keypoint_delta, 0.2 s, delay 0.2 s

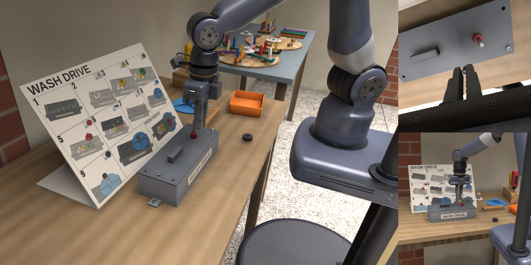R 18 354 643, 0 100 0, 40 0 91, 8. Base. Camera 493, 2 51 86, 100 -4 0

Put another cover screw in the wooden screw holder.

R523534615504500509498500495
